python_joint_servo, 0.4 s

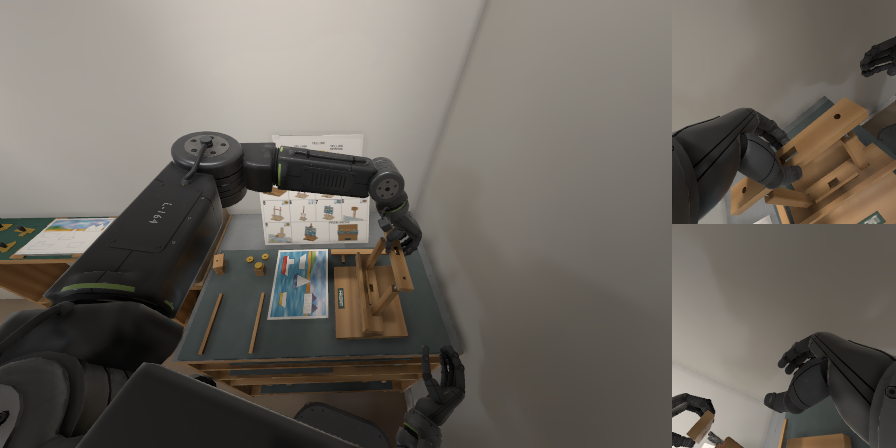R joints -34 21 -41 118 71 67 27, 311 -140 211, 93 29 21, 32 -94 -12, 36, tips 13 15 105, 18 64 105, 3 63 105, -11 64 102, -23 66 92. L joints 94 22 -102 91 100 -54 -5, 491 -25 280, -13 17 -98, -29 94 20, 27, tips 13 -19 105, 18 -58 106, 4 -58 106, -10 -58 102, -23 -54 92. Torso joints 851. Base. Head 17 46. Camera 130 23 722, 66 20 -72, 29 -96 0
right.servo_j([-0.595, 0.366, -0.713, 2.062, 1.244, 1.174, 0.467])
right.gripper.move(0.036)
right.move_thumb(0.013, 0.015, 0.105)
right.move_index(0.018, 0.064, 0.105)
right.move_middle(0.003, 0.063, 0.105)
right.move_ring(-0.011, 0.064, 0.102)
right.move_little(-0.023, 0.066, 0.092)
left.servo_j([1.639, 0.376, -1.786, 1.591, 1.743, -0.940, -0.088])
left.gripper.move(0.027)
left.move_thumb(0.013, -0.019, 0.105)
left.move_index(0.018, -0.058, 0.106)
left.move_middle(0.004, -0.058, 0.106)
left.move_ring(-0.010, -0.058, 0.102)
left.move_little(-0.023, -0.054, 0.092)
torso.move(0.851)
base.move(0.000, 0.000, 0.000)
head.move(0.290, 0.807)

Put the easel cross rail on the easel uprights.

left.servo_j([1.614, 0.378, -1.787, 1.578, 1.748, -0.936, -0.125])
left.gripper.move(0.012)
left.move_thumb(0.014, -0.042, 0.098)
left.move_index(0.017, -0.044, 0.102)
left.move_middle(0.004, -0.052, 0.104)
left.move_ring(-0.010, -0.055, 0.101)
left.move_little(-0.023, -0.053, 0.092)
